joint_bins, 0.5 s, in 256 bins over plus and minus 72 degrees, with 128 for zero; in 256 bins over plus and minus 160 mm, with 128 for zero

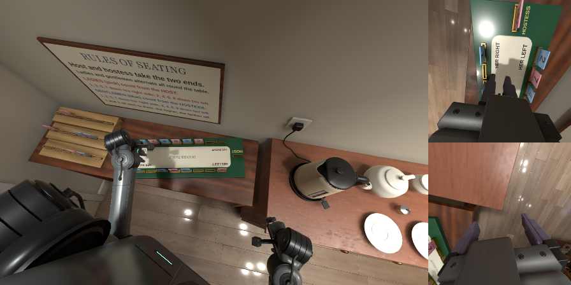R joints -28 13 -17 132 16 -102 49, 252 -204 936, 0 0 -100, -69 -73 0, 94. L joints -21 -10 35 124 25 -102 57, 210 440 917, 0 0 -100, 89 46 0, 20. Torso joints 566. Base. Camera 207 31 1674, 31 20 -93, 55 -84 0

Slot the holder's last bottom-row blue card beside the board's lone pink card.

128 128 128 128 128 128 128 255 146 134 167 111 128 125 88 54 128 128 128 128
